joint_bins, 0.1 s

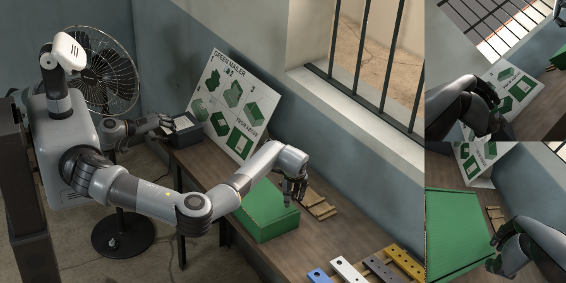R joints 63 61 -59 84 92 -64 -17, 663 -241 131, -11 -13 -99, 65 74 -17, 25, tips 17 26 123, 25 67 125, 6 67 125, -14 68 121. L joints -39 55 -19 135 -69 -35 100, 420 239 110, 70 5 -71, -71 7 -70, 25, tips 17 -26 124, 25 -68 124, 6 -68 125, -14 -68 121. Torso joints 680. Base. Camera -28 -1464 1414, 27 75 -61, 94 -35 -1

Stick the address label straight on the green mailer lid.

128 128 128 128 128 128 128 66 128 128 128 128 128 128 128 128 128 128 128 128 115 129 135 122 101 117 165 67 128 128 128 128 128 128 128 128 128 128 128 128 129 128 128 128
